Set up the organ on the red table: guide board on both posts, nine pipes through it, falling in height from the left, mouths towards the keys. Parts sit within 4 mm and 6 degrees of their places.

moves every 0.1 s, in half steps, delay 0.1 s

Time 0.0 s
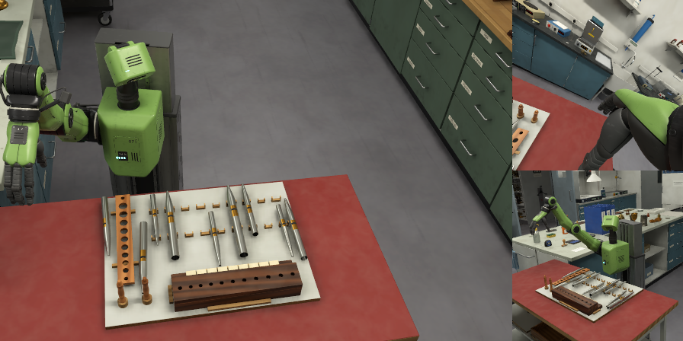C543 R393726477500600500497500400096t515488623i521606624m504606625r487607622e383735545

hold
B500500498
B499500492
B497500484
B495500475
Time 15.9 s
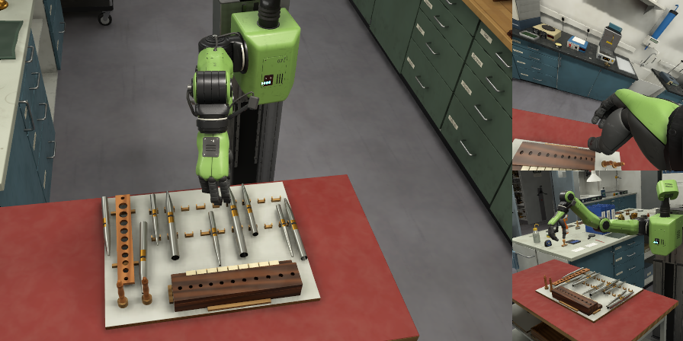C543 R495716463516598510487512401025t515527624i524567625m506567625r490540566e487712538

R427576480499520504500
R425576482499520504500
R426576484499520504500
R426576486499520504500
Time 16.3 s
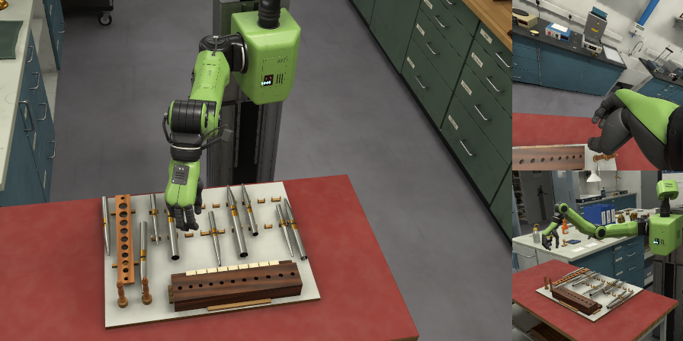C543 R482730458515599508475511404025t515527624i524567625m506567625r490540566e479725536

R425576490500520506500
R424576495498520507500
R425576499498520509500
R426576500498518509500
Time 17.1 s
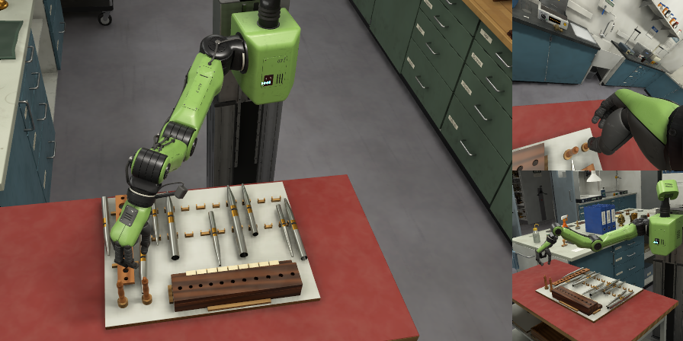C543 R449762456507600503447506415025t515527624i524567625m506567625r490540566e463748541

R453566508498512507500
R467556507498510507500
R483542504
R492530502500504502500
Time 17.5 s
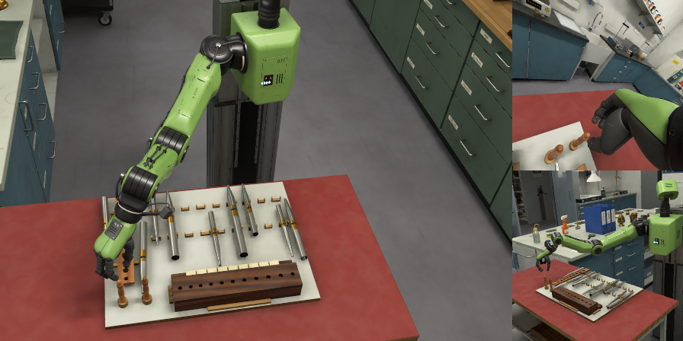C543 R437778457501600500438500422025t515527624i524567625m506567625r490540566e457757545

R496516501
hold
R500500500
hold
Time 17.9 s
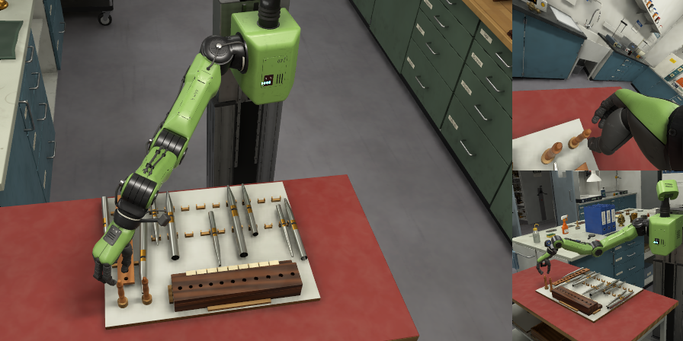C543 R435782457500600500436500423025t515527624i524567625m506567625r490540566e457759546

hold
hold
hold
R502498501
hold
hold
R502500500
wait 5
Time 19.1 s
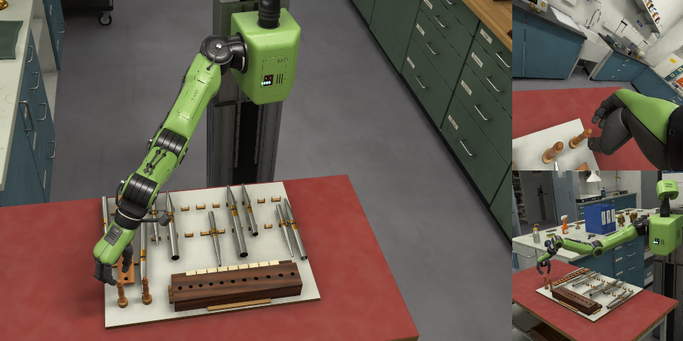C543 R436782458500600500436500423025t515527624i524567625m506567625r490540566e457759546

hold
R499512494500500500500
R498526490500498500500
R497534488
R498536492
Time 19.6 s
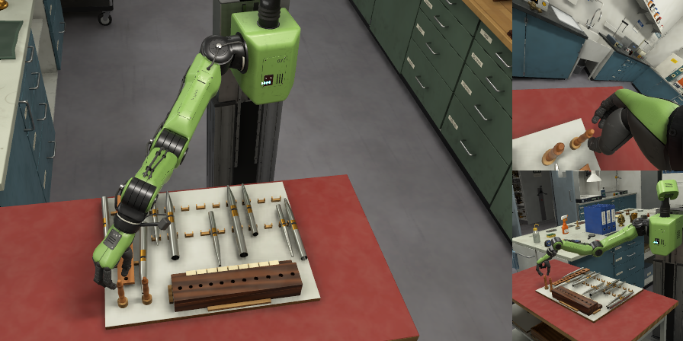C543 R435786456500600500437500422025t515527624i524567625m506567625r490540566e457759546

R499536496
R500534500498502500500
R502524500
R502516500
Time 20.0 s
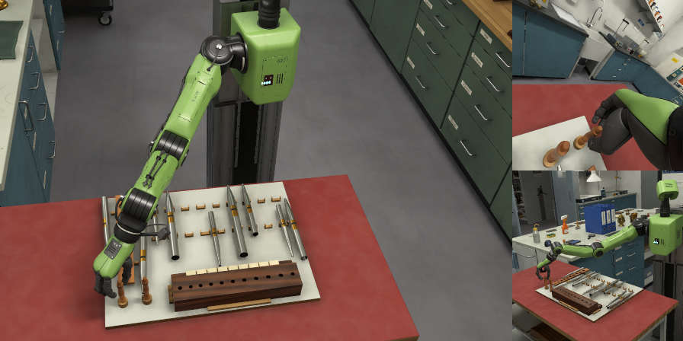C543 R435793456500600500437500423025t515527624i524567625m506567625r490540566e458761547

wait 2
R500500500
hold
Rt500505500i500496500m500496500
Ri500495500m500495500
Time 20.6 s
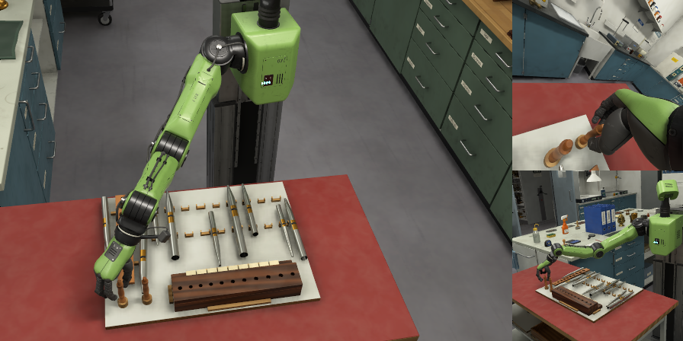C543 R435794455500600499437500423025t515527624i524567625m506567625r490540566e458762547

Rt500505500i500495500m500495500
Rt500505500i500495500m500495500
Rt500505500i500495500m500495500
Rt500505500i500495500m500495500
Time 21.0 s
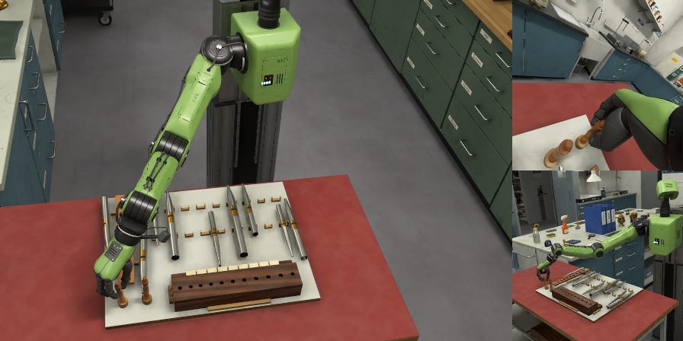C543 R435794455500600499437500423014t515532625i524562625m506561626r490540566e458762547

Rt500500499i500499500m500494500
Rt500499499m500494499
Rt501506499i499496499m500499499
Rt501512497i499494498m500500498r500501498
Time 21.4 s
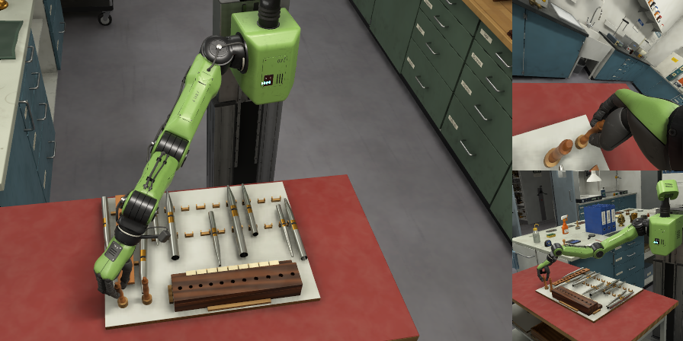C543 R435794455500600499437500423009t515533624i524560626m506555626r490540566e458762547

Rt501512497m500500499r500500497
Ri499494498m500498499r500500497
Rt501509498r500500497
Ri498493498r500500497
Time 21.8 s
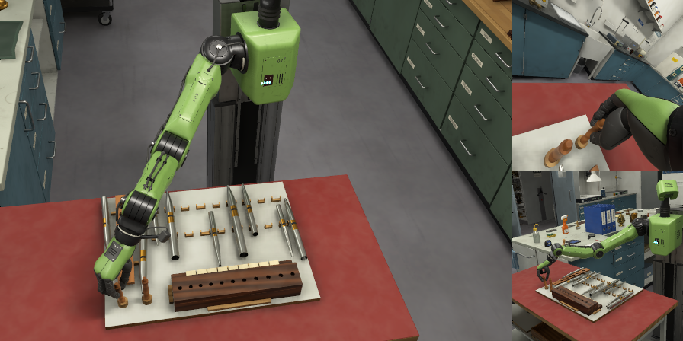C543 R435794455500600499437500423007t514536624i524560626m506556625r490540564e458762547

Rr500500497
Rr500498500
Rt502509497
hold
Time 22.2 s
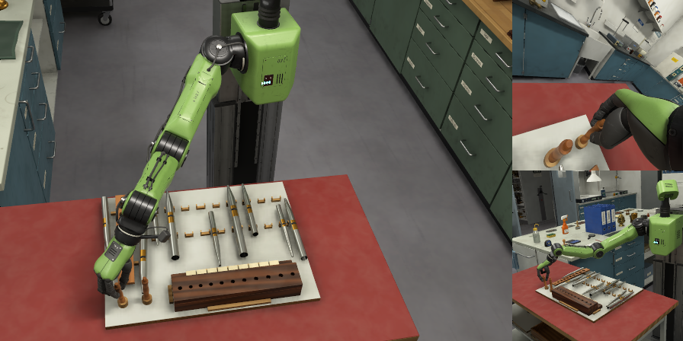C543 R435794455500600499437500423007t514536625i524560626m506556625r490539561e458762547

Rr500499501
Ri499493498m500497499r500499501
hold
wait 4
R500490502
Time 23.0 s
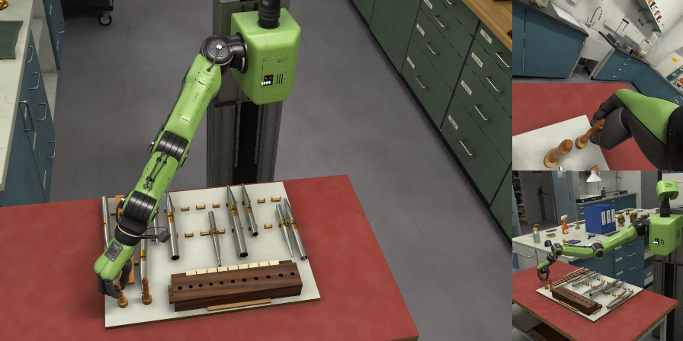C543 R435794455500600499437500423007t515536624i524560626m506556625r490537562e458762547

R500478502
R500468500500498500500
R504464499
R518460491498494500500
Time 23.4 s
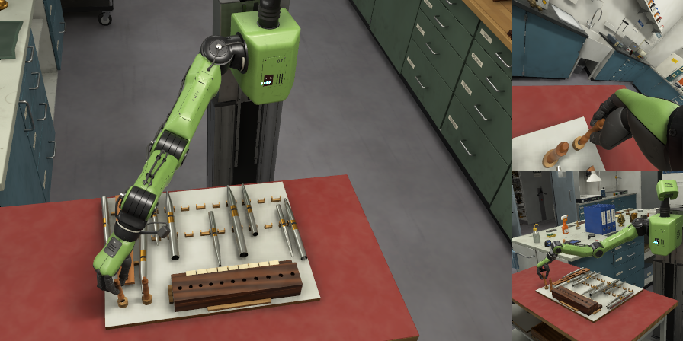C543 R435791455500600499437500422007t515536624i524560626m506556625r490537562e457761546

R535458485494488501500
R560458478492480502500
R581460477490476502500
R596468479492474502500
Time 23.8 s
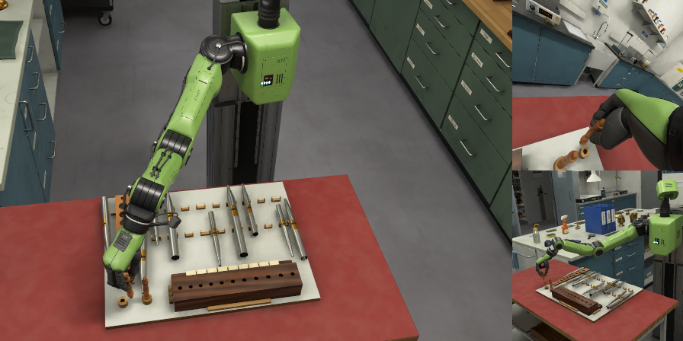C543 R442782452499600496444496417007t515536624i524560626m506556625r490537562e460759545

R600476487495472503500
R602484494499472502500
R604490502502474501500
R605494508504474501500
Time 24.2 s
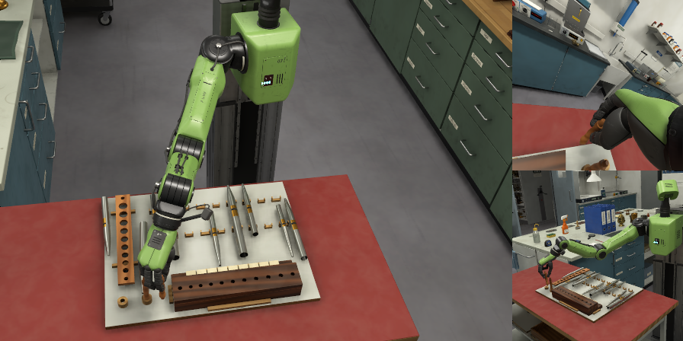C543 R465777449498600492464492407007t515536624i524560626m506556625r490537562e469761543

R605498514504474501500
R602500519504474501500
R601498522504474501500
R602498526504474501500
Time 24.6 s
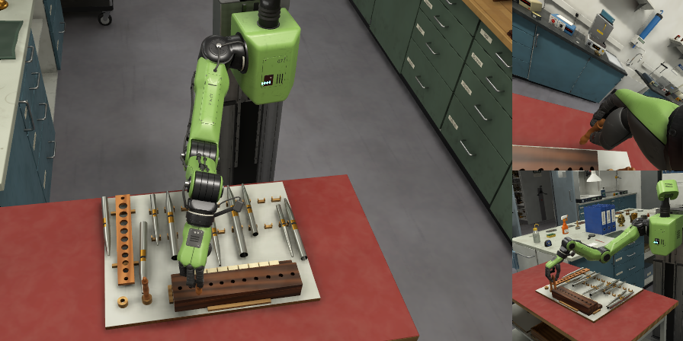C543 R487776453499600495482495402007t515536624i524560626m506556625r490537562e480764543

R602496527502474500500
R603496529502474500500
R601496532502474500500
R599498532502474500500
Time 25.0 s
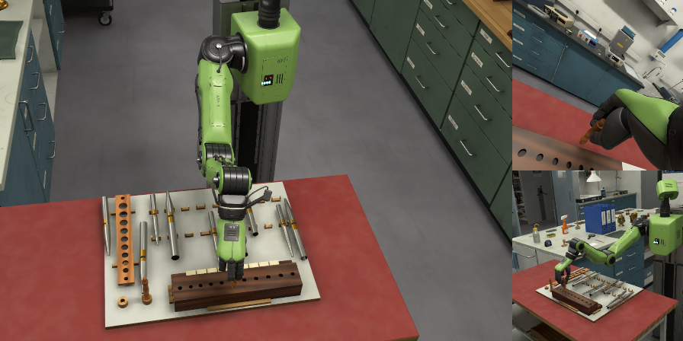C543 R508775458499600496501496400007t515536624i524560626m506556625r490537562e490767544

R598500535502472500500
R597504539502472500500
R591508543502474500500
R578514540504478499500
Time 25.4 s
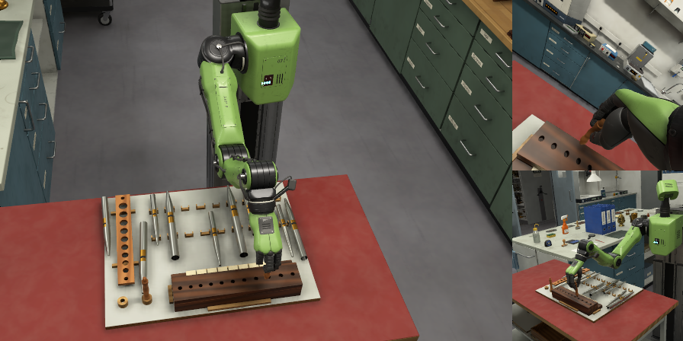C543 R528776466500600497521497402007t515536624i524560626m506556625r490537562e501769547

R565516535504480499500
R548516527504486499500
R534516520504490499500
R519510512502494500500
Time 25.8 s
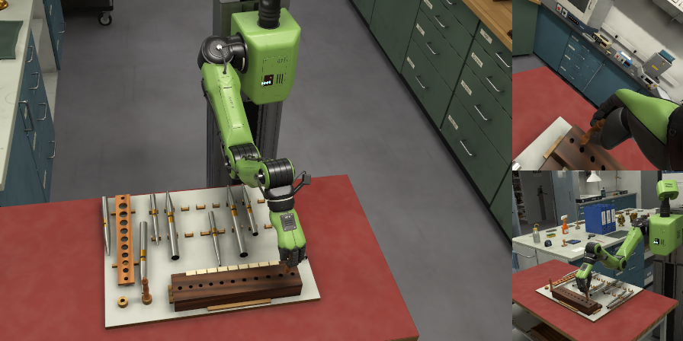C543 R540779473500600500533500406007t515536624i524560626m506556625r490537562e509772551

hold
R502500501
hold
hold
R500500500
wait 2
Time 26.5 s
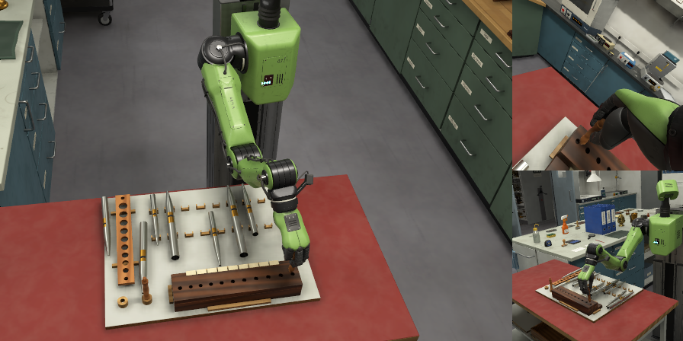C543 R542780474500600500535500406007t515536624i524560626m506556625r490537562e510773552

hold
R498500500
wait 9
R500500502498500499500
hold
R500502502
R500502502498502499500
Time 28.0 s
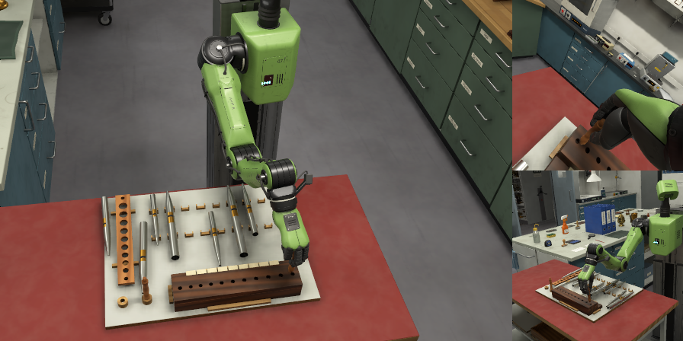C543 R542780474500600499535499406007t515536624i524560626m506556625r490537562e510774552

hold
R500500502498500499500
R500500502498500499500
hold
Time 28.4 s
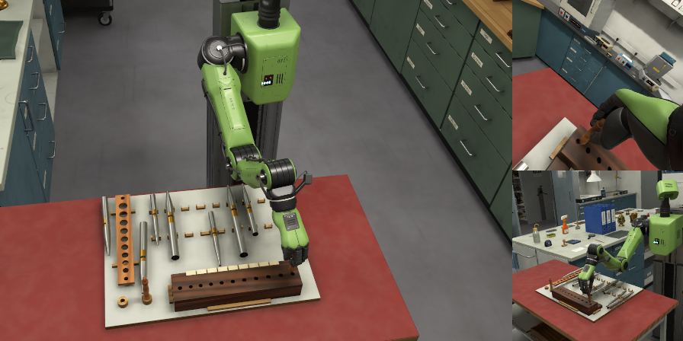C543 R542781474501600498534498406007t515536624i524560626m506556625r490537562e510775553

R500500502498502499500
hold
R500500502498502499500
hold
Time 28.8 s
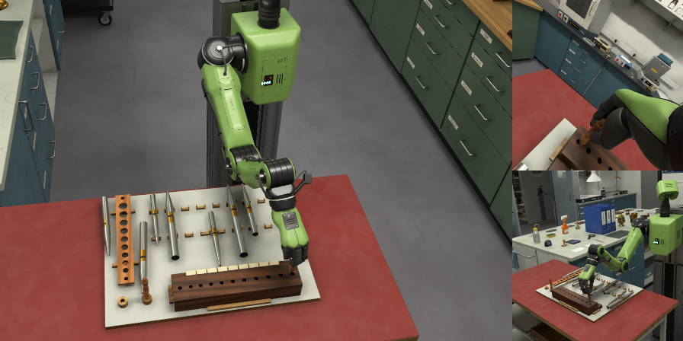C543 R542781474503600496534495406007t515536624i524560626m506556625r490537562e510776554

R500502502498500499500
R502500501498500499500
R500500502498500499500
R500498502498502499500
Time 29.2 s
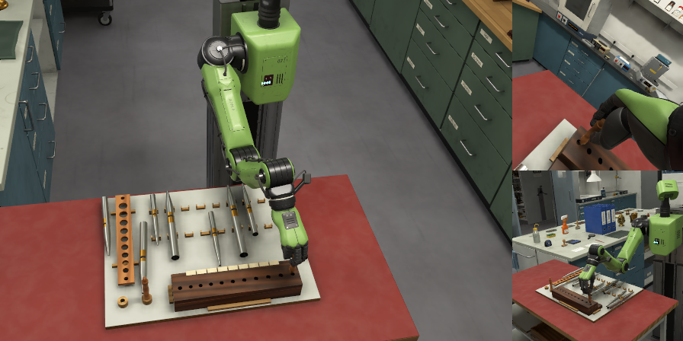C543 R542781475504600495533494406007t515536624i524560626m506556625r490537562e510777554

R500500502498502499500
R500500502498500499500
R500502502498500499500
hold
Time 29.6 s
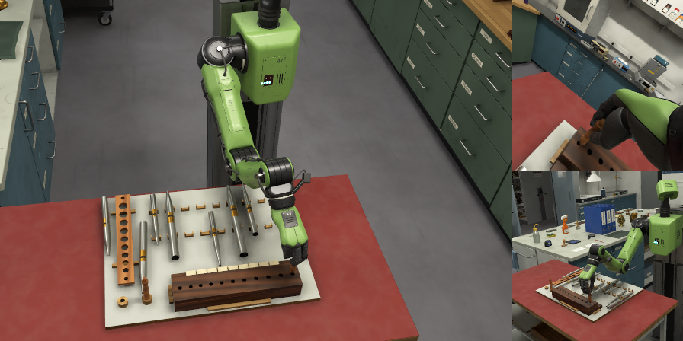C543 R542781475505600493533491406007t515536624i524560626m506556625r490537562e509778555

R500500502498502499500
R500500502
R500502502498500499500
R502502501
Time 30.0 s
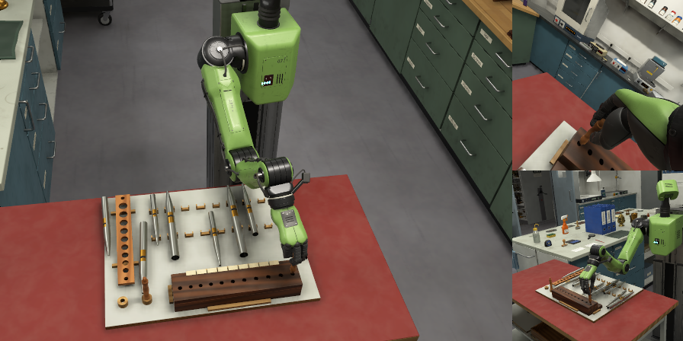C543 R542781475506599491532490406007t515536624i524560626m506556625r490537562e509779556

R502504501
R500506500
R500506500
R500508500
